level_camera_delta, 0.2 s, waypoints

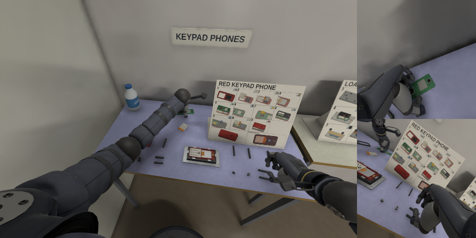R 319 481 217, -11 98 19, 15 -17 97, 5, tips 17 32 107, 18 62 108, 6 43 74, -10 40 66, -21 39 60. L 39 555 604, 10 100 2, 11 0 -99, 29, tips 16 -17 107, 16 -77 108, 6 -44 74, -10 -40 66, -22 -39 60. Base. Head 17 45. Camera 552, 0 71 70, 100 0 0

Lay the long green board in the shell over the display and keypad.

R500500500500500500501t500500499i500500500m500500499r500500500l500501500 L500503500500500500501t500500500i500500500m500500500r500500500l501500499
